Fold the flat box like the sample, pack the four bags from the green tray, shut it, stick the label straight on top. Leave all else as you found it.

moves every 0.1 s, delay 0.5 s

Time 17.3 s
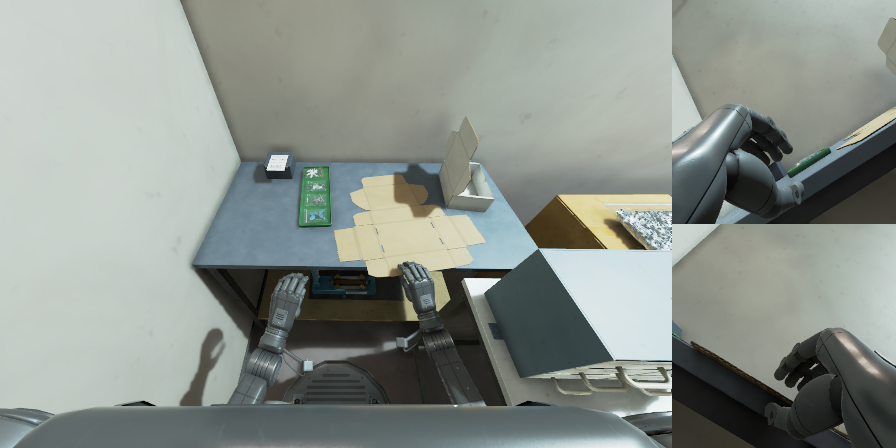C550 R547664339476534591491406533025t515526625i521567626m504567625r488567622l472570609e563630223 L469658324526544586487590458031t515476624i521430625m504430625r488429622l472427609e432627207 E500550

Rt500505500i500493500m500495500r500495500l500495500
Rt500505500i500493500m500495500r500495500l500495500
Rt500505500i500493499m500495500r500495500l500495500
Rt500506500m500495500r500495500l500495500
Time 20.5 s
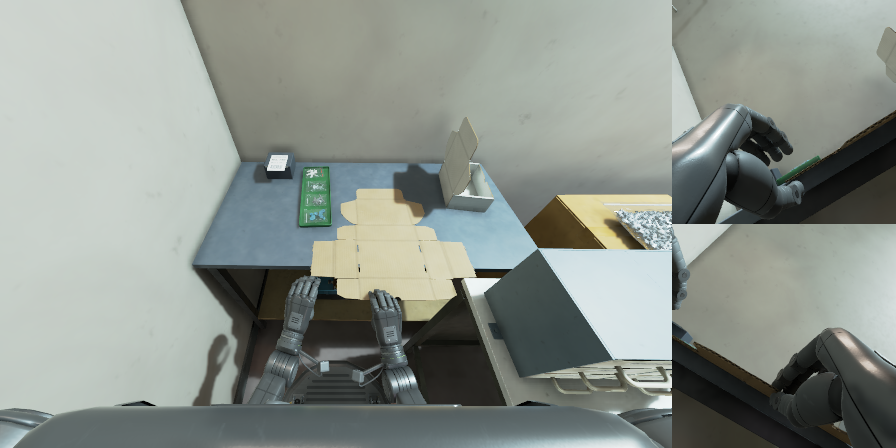C550 R522664318484534593494406533000t515539624i519552625m504552624r487551622l472550609e552627206 L481662325526537589490593465028t515475624i521432625m504431625r488430622l472428609e443629213 E500550

Rt502516494i500491496m500498499r501496498 L503501515501499500500t500499500i500501500m500501500r500502500l500502500e501505514
Rt499500500i500499500m500499500r500499500 L506502528502498500500t500494499i500503499m500502499e501508529
Rt500499500i500501500m500501500r500501500l500501500 L507501531t500499500i500501500m500501500l500502500e499507531
L505501523500499500500t500495499i500503499m500502499r500506500l500506500e496504523
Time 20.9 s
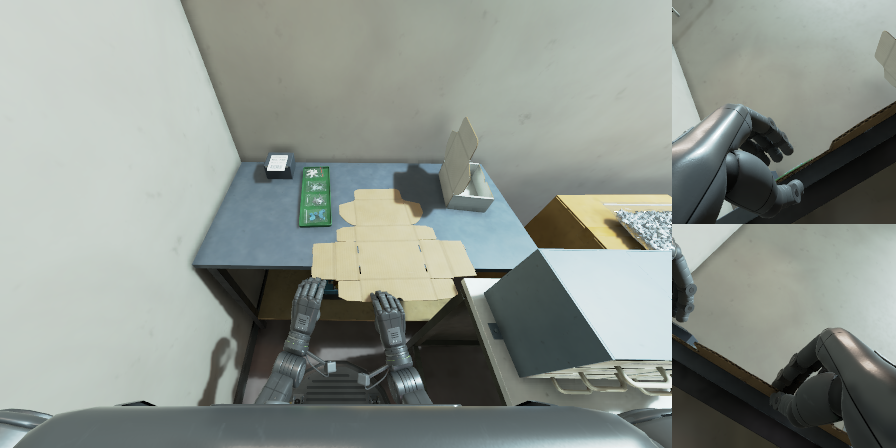C550 R523664317482534592492406533000t515539624i519552625m504552624r487551622l472550609e553626206 L483663325526536590490593466028t515475624i521432625m504432625r488430622l472428609e442629213 E500550

R500499499m500501500r500501500l500502500 L502501512t500501501i500500501m500501501r500502500l500502500e497503512
R501499494l500501500 L500500504t500498500i500503500m500504500r500505500l500505500e499501503
R506498479500501500500t500496499i499507499m500506500r500507500l500507500 Lt500498501i500503501m500504501r500505500l500505500
R514498468499503500500t500498499i500506499m500504500r500506500l500505500e514487475 Lt500496500i500505500m500505500
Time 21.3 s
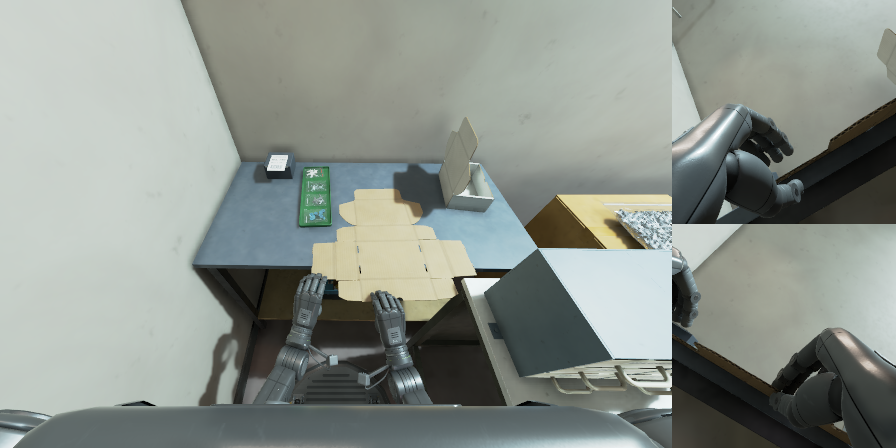C550 R523664317482534592492406534001t514537625i519553626m504553624r487551622l472550609e553626206 L484664332524534591491594467024t515472624i521434625m504433625r488432621l472430609e442631222 E500550

R529496472498507500500t500493500i501510500m500508501r500511500l500511500e524485476 Lt500496500i500505500m500505500r500505500l500505500
R543495484497511500500t500497500i502504501m500504501r500506500l499508500e529486482 L500501501t500496500i500506500m500506500r500505500l500505500
R552495493497513500500t501493501i501507501m500509501r500508499l500511500e529488489 L500503502503500499500t500496500i500505500m500506500r500505500l501505500
R555497498497512500500t501493500i501507500m500509500r500508499l500509500e523490491 L500504502506500498500t500496500i500506500m500506500r500505500l501506500
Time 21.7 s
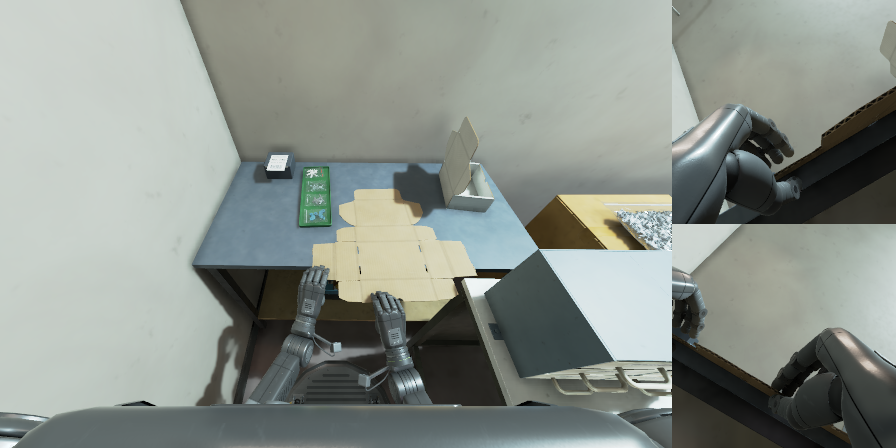C550 R523664315482535592493406534003t514536625i519554626m504554624r487553622l472552609e554625202 L485664336524534591491594467021t515471624i521435625m504435625r488437622l472435609e442632225 E500550

R555499502497510499500m500507500r500507500l501508500e517492495 L500504501507500498500t500496500i500506500m500506500r500505500
R551500504498508500500 L500505500507500498500t500496500i500503500m500500499r499500500l500503500e499502516
R533500504 L500507501507500498500t499496500i500500499e498501520
R512500502 L499507501506500498500t500493498i500506498m500505498r500502499l500505500e499501520
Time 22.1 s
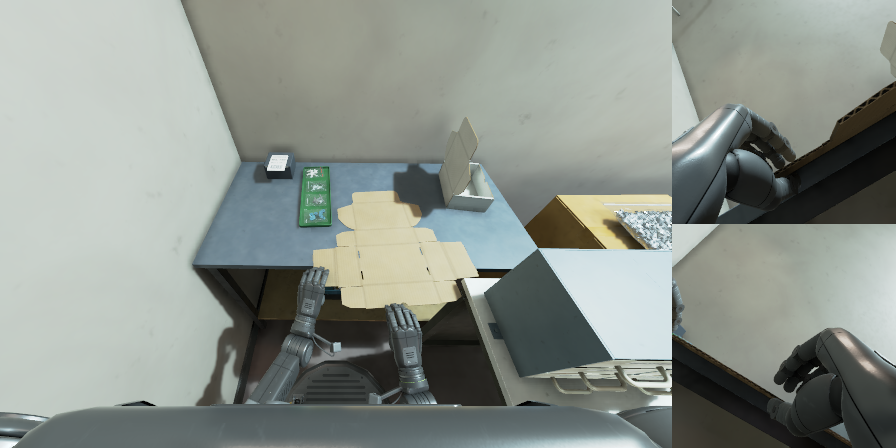C550 R537662305492538592497407538016t514531624i520563626m504562625r487563622l472563609e565619195 L485664336524534591491594468010t515466624i521442626m504442626r488443622l472441609e442632227 E500550

L499505501504500499500t502484493i499513495m500509497e501500512
Lt503476488i498519492m500512495r501505498
Lt503475488r501506498
Ll501502499
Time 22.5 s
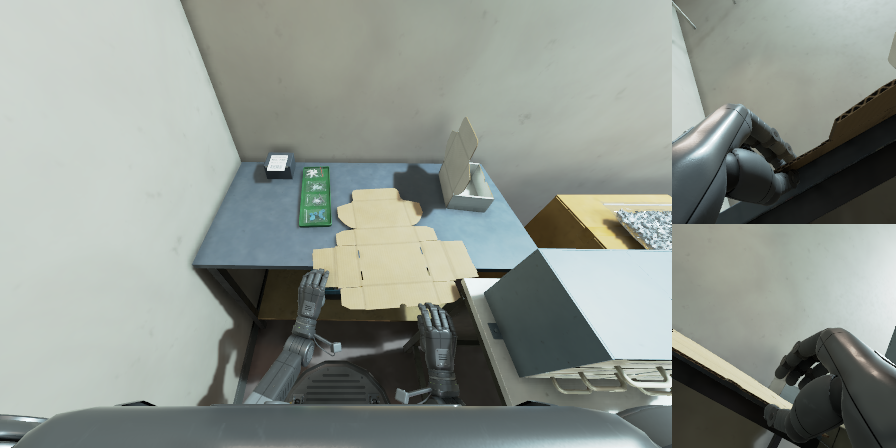C550 R560662305504541591502409541030t515524624i521570625m504570625r487570622l473572609e571617194 L485665336525523594494597478003t515462625i521445626m504444626r487446622l473447609e442633234 E500550

Lt504476489r501505498
hold
Li503517493
R498500502
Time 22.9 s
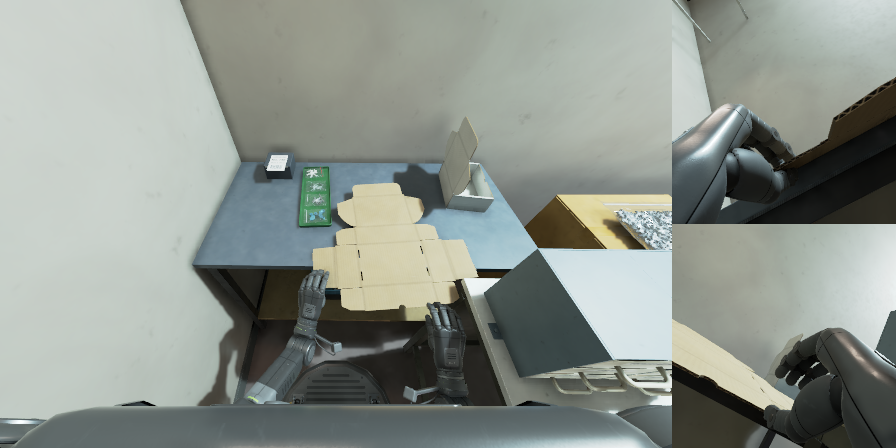C550 R561662305504541591502409541030t515524624i521570625m504570625r487571622l473572609e571617194 L485665336525516596495599484000t515460623i518446626m503445626r487446622l472450610e442633237 E500550

hold
hold
hold
L497504501501500500500
L494504502505500500500
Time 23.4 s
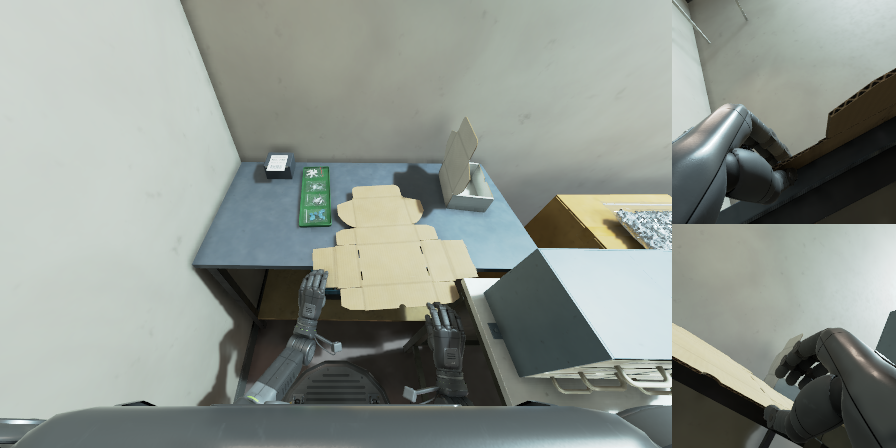C550 R561662306504541591502409541030t515524624i521570625m504570625r487571622l473572609e571617194 L485665336525516596495599484000t515460624i520446626m503446626r487446622l471451609e442633237 E500550

L491505502507500500500
L488504502507500500500
L480503502505500500500
L473503502
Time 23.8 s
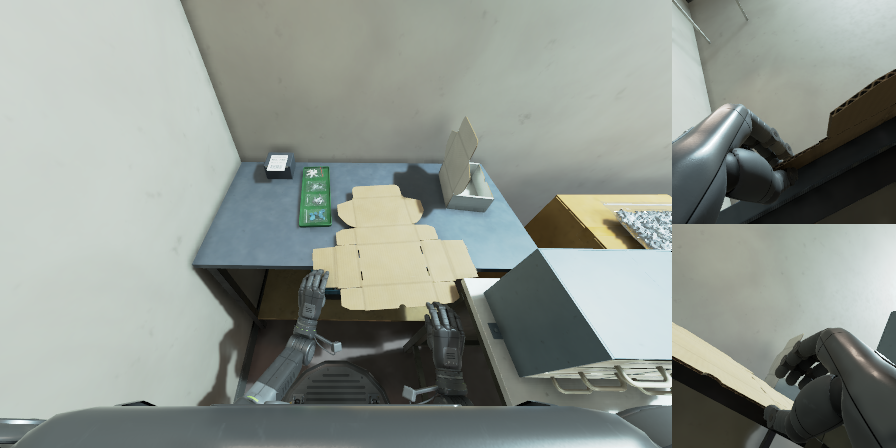C550 R561662306504541591502409541030t515524624i521570625m504570625r487571622l473572609e571617194 L485665336525515596495599486000t515460624i521447626m503446626r487446622l472451609e442633238 E500550

L467503502501500500500
L464503502
L463502502500501500500
L463502502499502500500
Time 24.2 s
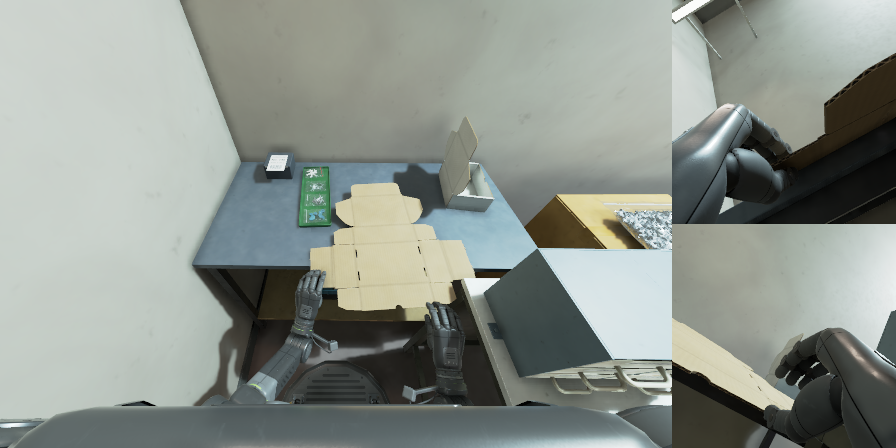C550 R560662306504541591502409541030t515524624i521570625m504570625r487571622l473572609e570617194 L480666337525505597494600496000t516459623i521447626m503446625r488447622l472452609e441632244 E500550

L462502502498502500500t501477489i499516493m502510495
R499500503t500501500r500499500 L464502501497501500500
R501503515503498499500t500500501 L470501501496501500500
R503506529506496499500t500501500l500499500 L477500501494501500500
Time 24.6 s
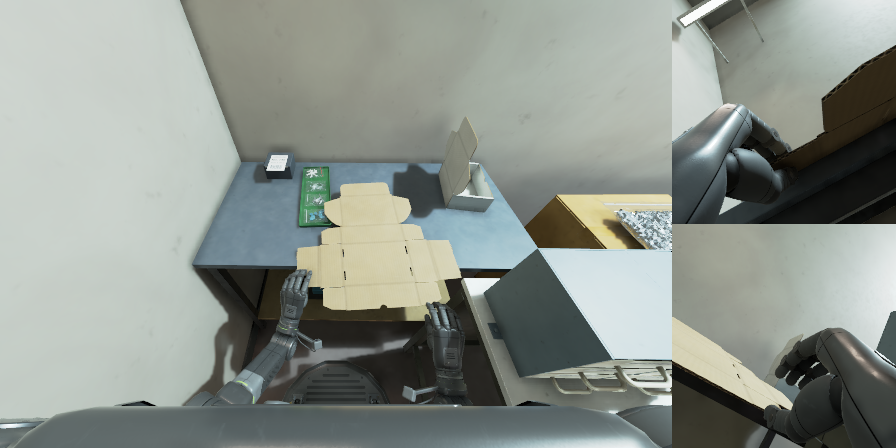C550 R560662306504541591502409541030t515524624i521570625m504570625r487571622l473572609e571617194 L468666337526503596494600499000t516459623i521447626m503446625r488447622l472452609e434632245 E500550

R505507537508496500500i500499500m500499500 L485499501492500500500
R505507535508496500500 L491499501491500500500
R503504522505497500500 L495499500
L497500500
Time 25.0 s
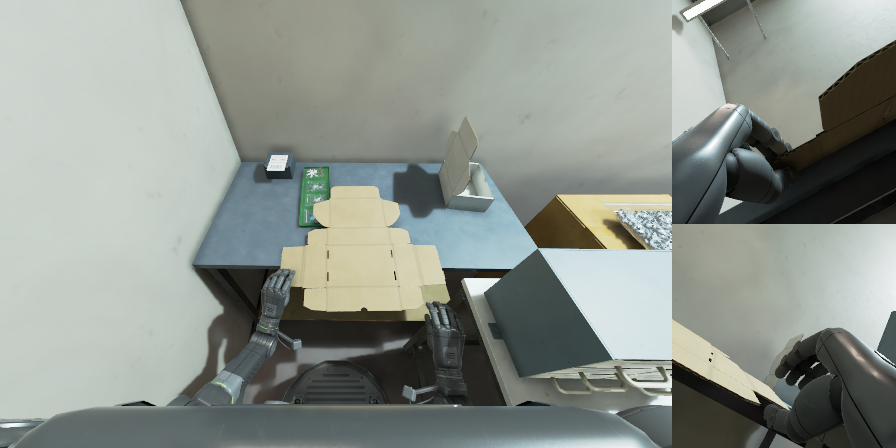C550 R561663308504539592501408539030t515524624i521570625m504570625r487570622l473572609e571618196 L455665338529505596494600496000t516459623i522447626m505446626r488447622l472452609e425632243 E500550

R499500500
hold
hold
hold
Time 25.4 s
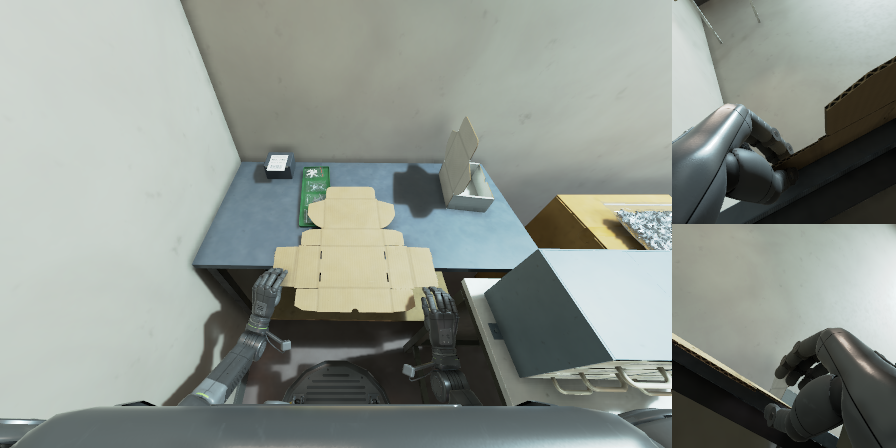C550 R563665320499529596499404529029t515525624i521569625m504569625r487570622l473571609e574625211 L450665337530514594493599487000t516460624i522447626m505447625r488447622l472452609e419631236 E500550

hold
R500500501
hold
hold
R500500506r500499500 Lt501482492i498511495m500507496r500503499l501500500
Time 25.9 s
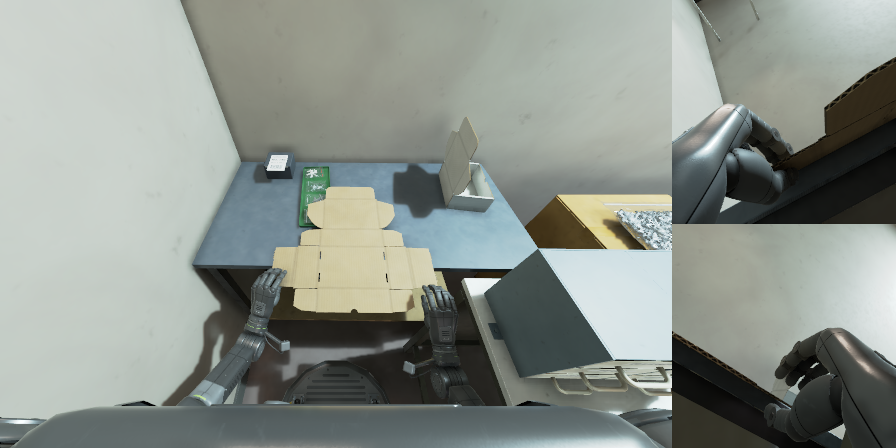C550 R563665321498530596499404530028t515525624i521569625m504569625r487570622l473571609e574625211 L450665337529514594493599487000t516460624i522447626m505447625r488447622l472452609e420631236 E500550

R500500512501499500500t500504500i500498500m500499500l500499500 Lt500494498i499504499m500502499r500501500
R499500515t500501500i500499500r500499500 Lt500501500i500499500m500499500r500499500l500499500
R499500515501499500500t500503500i500498500r500498500l500498500
R499500514500499500500t500499500i500499500m500499500r500499500 Lt500501500i501499500m500499500r500499500l500499500
R499500513500499500500t500503500i500498500r500497500l500497500 L500500500499500500500t500501500i500499500m500499500r500498500l500498500
R500500509t499501500i500498500m500498500 L501500495496501500500t500505500i500494500m500495500r500496500l500495500
R500500504t500502500i500499500m500499500r500496500l500496500 L503499489493501501500t499507500i500488500m500491499r500491499l499488501
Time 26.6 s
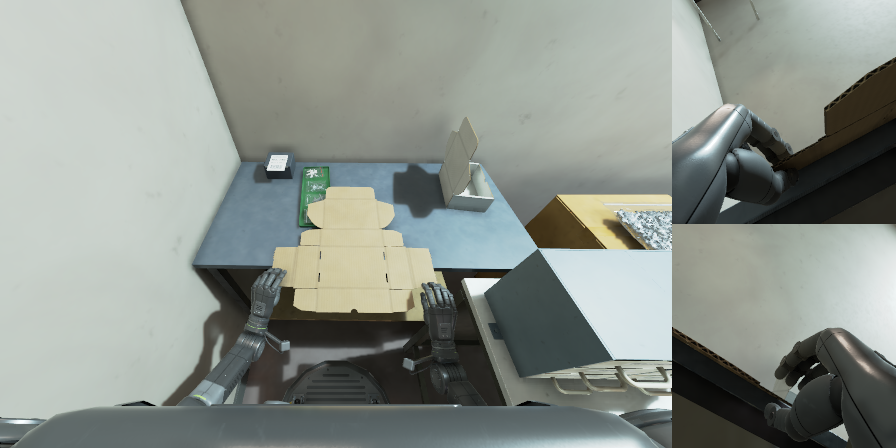C550 R563665324498528596499404528025t515527624i521568625m504568625r487569622l472571609e574626214 L450665337529514594493599487001t516461624i521446626m505446626r487446622l472451609e420631236 E500550

Rt500507498i500496499m500498499r500497500 L503499485491501501500t499505500i499492499m499494499r500493500l500486501
Rt500503500i500497500m500496500 L503498486492501501500i499497500m499497500l500491500
Rt500503500i500498500m500499500 L502499491495501501500i499502499l501495499
Rt500497501m500500501 Li500502500
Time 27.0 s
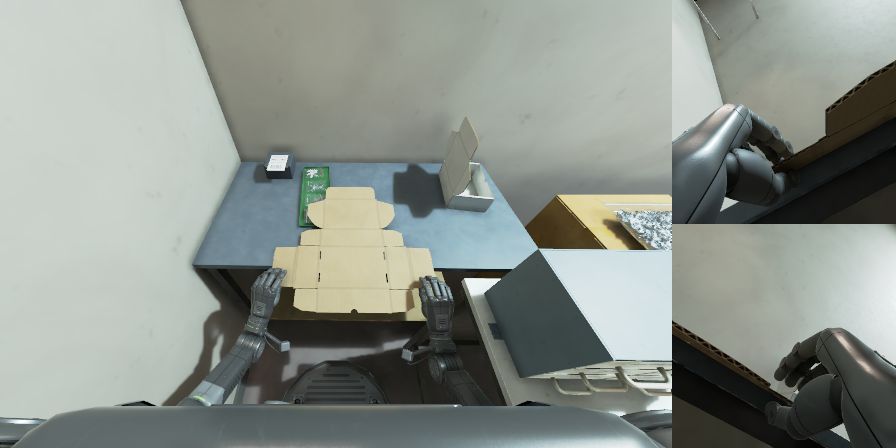C550 R562665329496528596499404528023t516528624i521566625m504567625r487566622l472568609e574627218 L450665337529516594493599486004t516463624i522444626m505444626r487444622l472450609e419631236 E500550

Rt500501500i500499500m500499500
Rt500506498i500496499m500498499r500495500l500495500 Lt500498501i500502500m500503500r500503500l500503500
Rt500504500i500496500m500495500 Lt500497501i500505500m500505500r500506500l500504500
Rr500495500l500494500 Lt500496500i500505500m500505500l500504500
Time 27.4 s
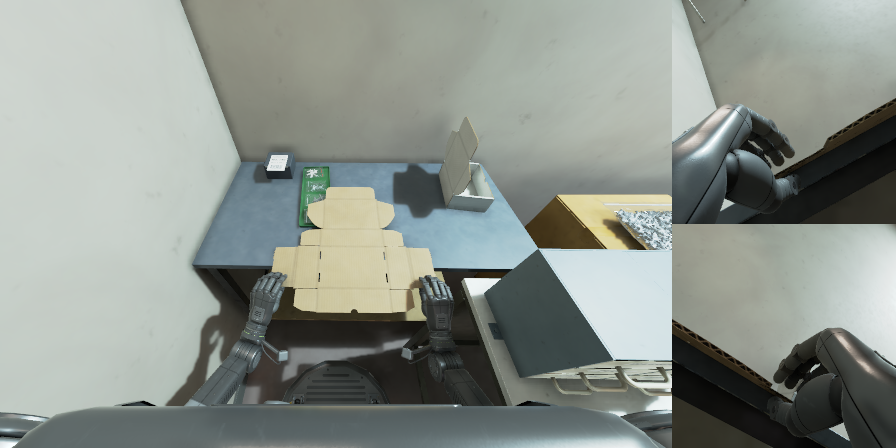C550 R562665329496528596499404528015t515533624i521563625m504564625r487563622l472565609e574627219 L452665331531527591491596474017t515468624i521436626m505437625r487437622l472436609e415629225 E500550

Ri500497501m500496501r500494500l500494500 Lt500494500i500505500m500505500r500506500l500504500
Rt500502500i500496500m500495500r500495500l500494500 Lt500495500i500506500m500505500r500506500l500504500
Rt500503500i500495500m500495500r500494500l500495500 Lt500495500i500505500m499506500r500506500l500504500
Ri500494500m500494500 Lt500499500i500506500m500506500l500505500
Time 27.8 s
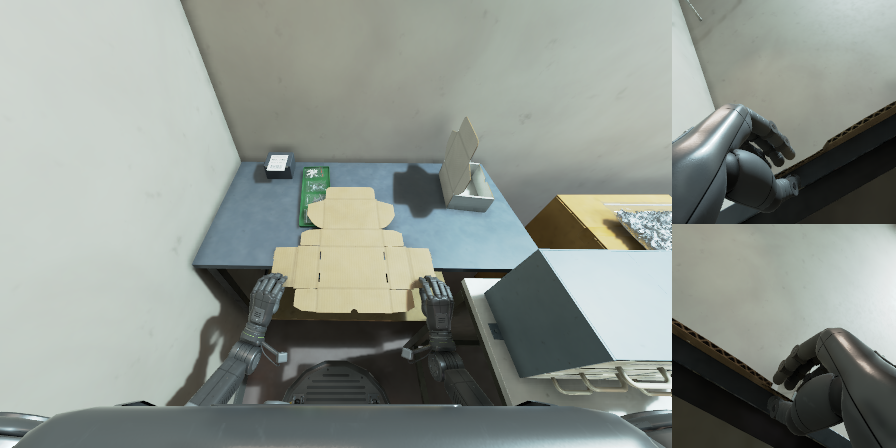C550 R562665329497528596499404528010t515536623i521560625m504562625r487559622l472561609e574627218 L452665331531527591491596474013t515467625i521439625m504439626r487440622l472438609e415629225 E500550

Rt500499500i500495500m500495500r500499500 Lt501492497i500503498m500501498l500506500
Rt500504499i500498499m500499499r501498499l501498500 Lt502485494i499505497m500502497r501503499
Rt501512496i500497497m500499498r501497499 Lt502479492i499506496m500503497r501504498
Rt502518494i499494497m500498498 Lt502482493
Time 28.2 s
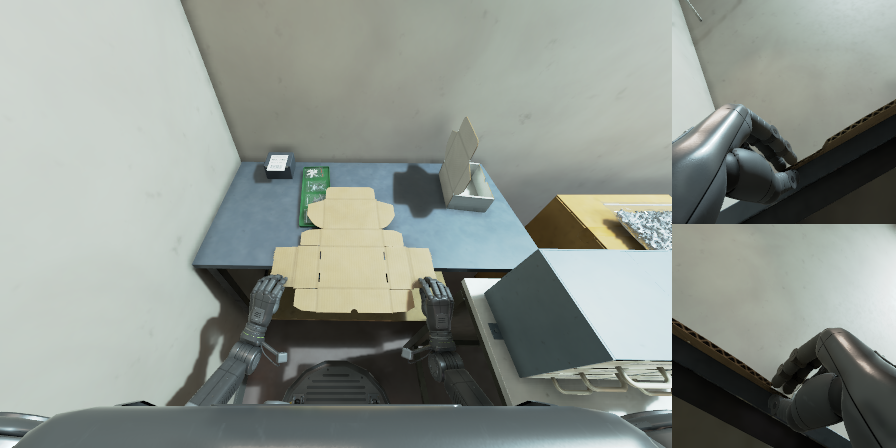C550 R562665329497528596499404528004t515536624i521555625m504556625r487553622l472554609e574627218 L452665331531527591491596474003t515463625i521445626m504445626r487446622l472443609e415629225 E500550

Ri499493497m500497498r500497499 Lt501484494i500509496
Ri499491497m500496498r500496498
Rl500499500 Li499509497
hold
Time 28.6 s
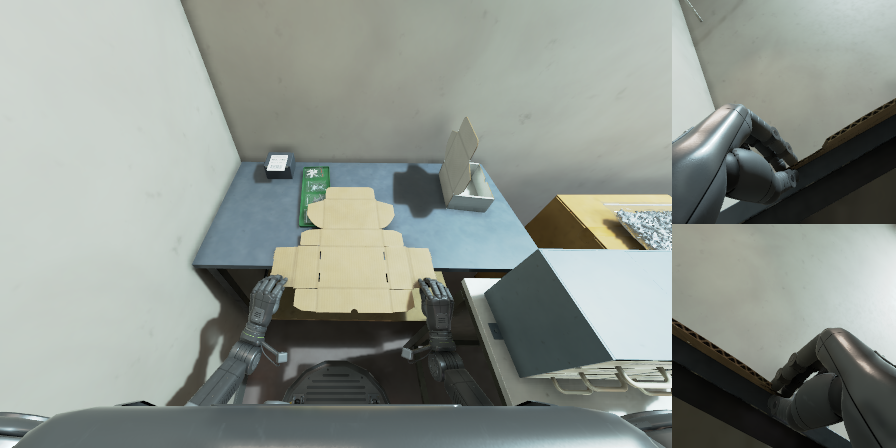C550 R562665329497528596499404528002t515537624i521553625m504554625r488552622l473552610e574627218 L452665331531527591491596474000t515461624i521446625m504445625r487447623l472448609e415629225 E500550

hold
R500491503492500500500 L499491503492500500500
R500482506484500500500 L499482506484500501500
R500476506481500500500 L499477506481500501500
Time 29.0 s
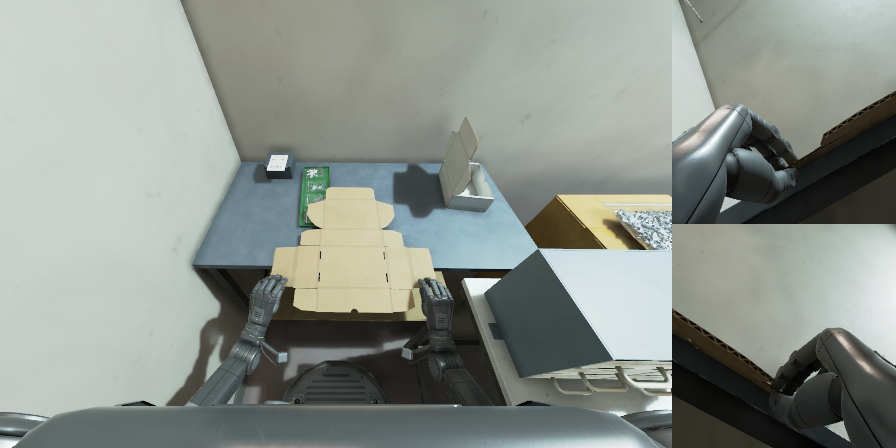C550 R562665329497528596499404528000t515539624i520553625m504554625r487552622l473551609e574627219 L452665331531527591491596475000t515461624i521446625m504445625r487447622l472448609e415629225 E500550

R500476506481500500500 L500477505481500501500
R500477506481500500500 L500478507480500501500
R500478508481500500500 L500478508480500501500
R500479511480500500500 L500479510480500501500
R500480513480500500500 L500480512480500501500
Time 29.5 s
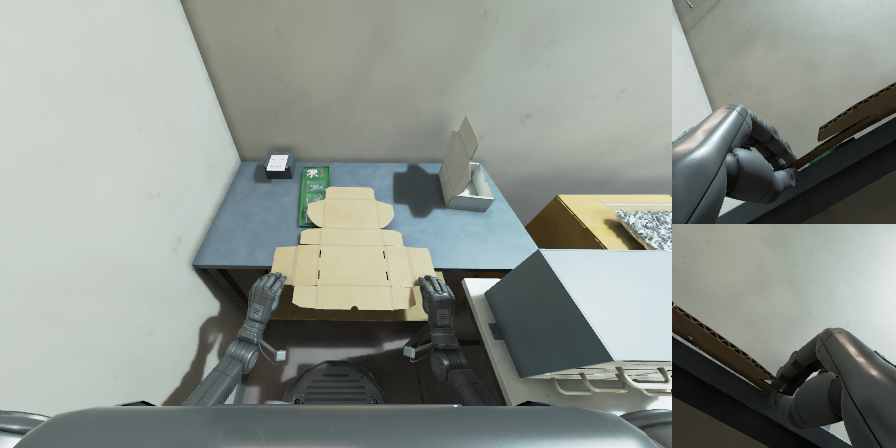C550 R562661330496541591498409541000t515538624i521553625m504554625r487551622l473551609e576624211 L452661332531540587490592461000t515461624i521446625m504446625r488448622l472448609e411626218 E500550

R500480514480500500500t500516494 L500481515480500501500
R500481514480500500500 L500482516480500500500
R500482515479500501500e488513535 L500483516479500500500e509509526
R500483516479500501500e506510541 L500483515479500501500e508509534
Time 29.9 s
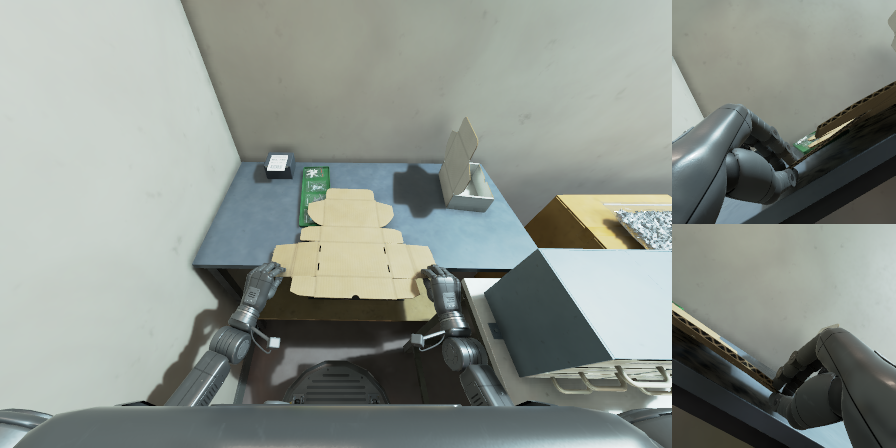C550 R562653333496564577498423564001t516538624i521554625m504554625r487551621l473551609e571623206 L452652334530562573489578438001t515461624i521446626m504445625r488448622l472448609e409624214 E500550

R501485518479500500500e519506548 L500484517479500501500e504507542
R501487519479500500500e526502553 L500487519479500501500e501504550
R501488521480500500500e529497557 L500489521479500501500
R501488522479500500500e523493560 L500490522479500501500
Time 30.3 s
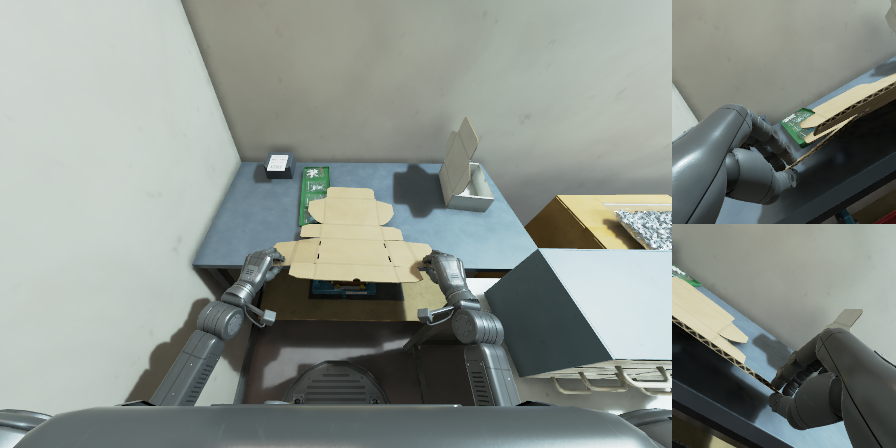C550 R562645337496582557498443582001t516538624i521554625m504554625r487550621l473551609e561629216 L452645339530579554489559420002t515462624i521446625m504445625r488448622l472448609e412627222 E500550

R500489522479500500500e514490562 L500489522479500501500
R500489523480500500500 L499490523479500500500
R500491528480500500500 L499491528479499500500
R500492534481500500500t500516494i500491496m501498499r501499500 L500492534480497500500t500483494
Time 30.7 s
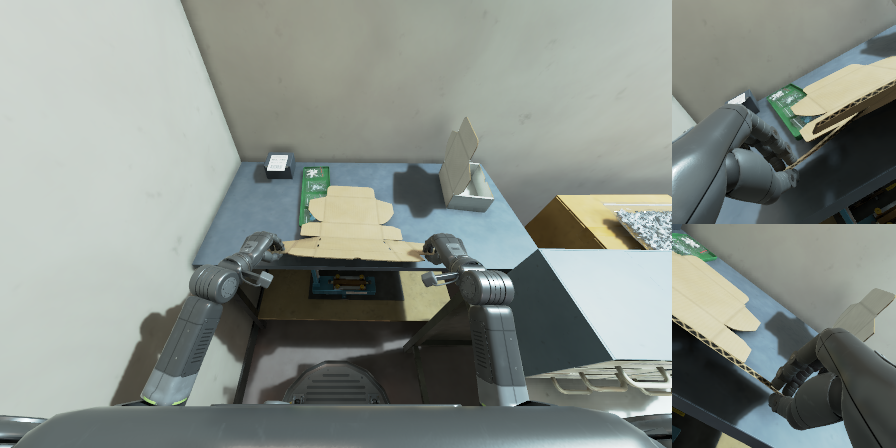C550 R562639343495595532499468595001t516538624i521554625m504554625r487550621l473551609e570630236 L452639345530591530489535407001t515462624i521446625m504445625r488448622l472448609e413629241 E500550

R501494540482501500500 L500495540481495500500
R500498543483501500500 L499499543482494500500
R500505545483501500500 L500505544482493501500
R500513544483501500500 L501512543482493502500e515462551
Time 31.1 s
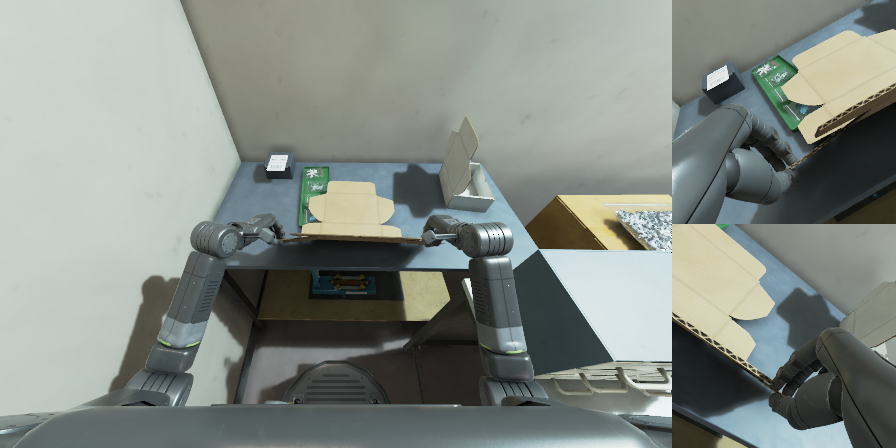C550 R562635351495600505499495600001t515538624i520554625m504553625r487550621l473551609e574625261 L452634353530595504489507401001t515462624i521446625m504445625r488448622l472448609e414624264 E500550

R500519538486501500500 L500518537485494503500e510462542
R500524530488501499500i499494498m499500501r500498499 L500523530487495503500t500484494i500506497m500501500
R500524521491501499500 L499524521489495503500
R500513501498500500500 L499513500497498502500
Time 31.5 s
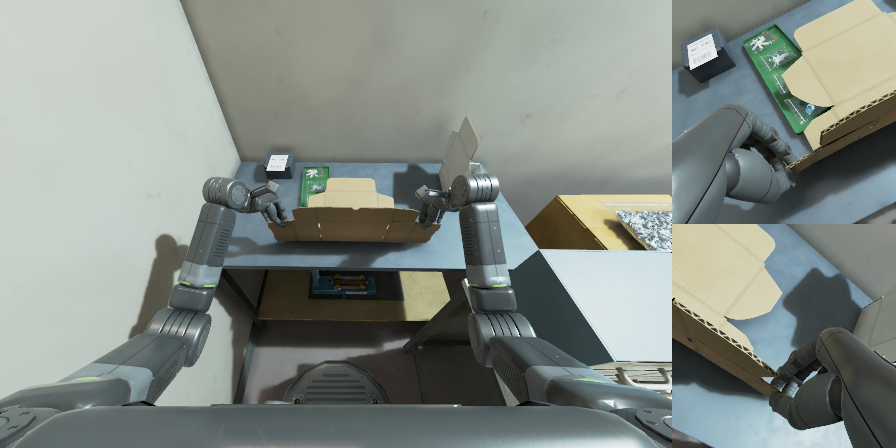C550 R563632367494598480500520598000t515538624i521552624m505553624r488550621l473551609e572611287 L452632369531593480496481402000t515461624i520447625m504447625r488448622l472448609e420612288 E500550

R500494484508499500500 L499494483508501500500
R499484471512500500500i499491496m501498499l501498499 L499485470513503498500
R499483463515500500500 L499484464516505498500
R499485459517499500500 L499486460518505498500
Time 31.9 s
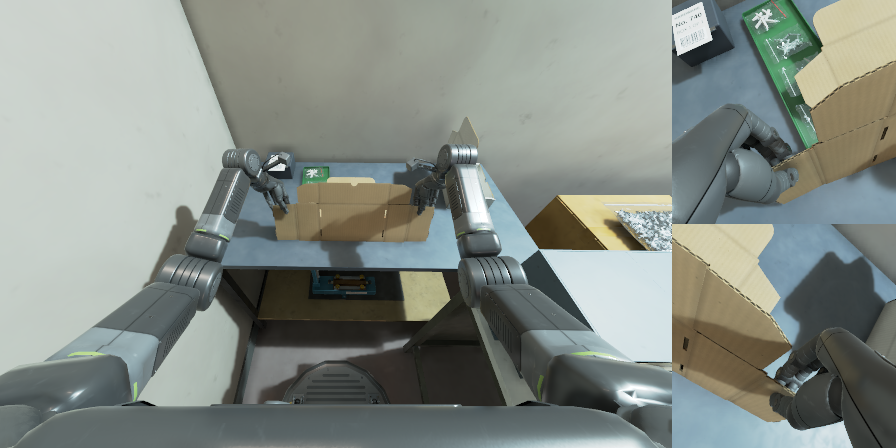C550 R563637382494592460502540592000t515539623i521552625m504553625r488551622l473551610e567595303 L453636384530588463504461408000t515460624i521447625m504447624r488449622l472448609e426596304 E500550

R499491460519499500500 L499491460519505498500
R500496463519499500500 L499496462519504499500
R500500464519499500500 L499500465520503500500
R500502465519500500500 L500502466520503500500
